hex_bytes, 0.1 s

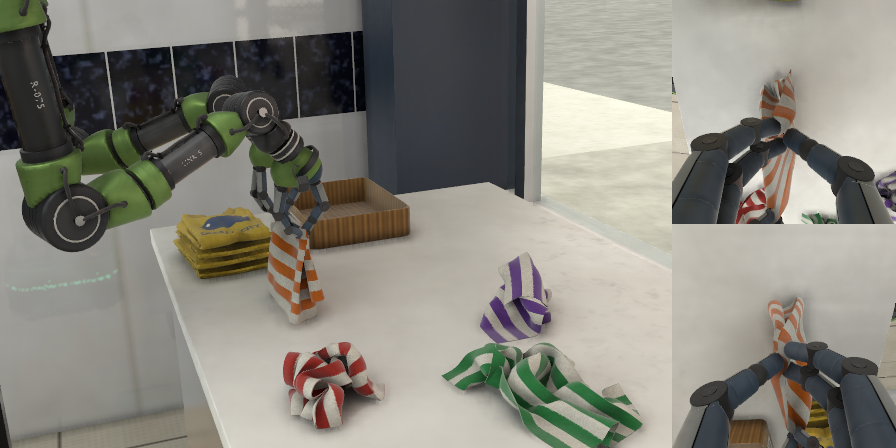R -86 468 1452, 1 99 12, -96 4 -28, 0, tips 0 -8 143, 12 9 143, -12 4 147. L -132 472 1587, 7 99 -9, 94 -4 35, 0, tips 0 8 144, 12 -9 143, -12 -4 147. Base. Camera 644, -2 30 95, 100 5 0

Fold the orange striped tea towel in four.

80780285B7F480B7FEFFF8008008008008008008008008008067FF855800800800FFF800800800800800800800800800800800800
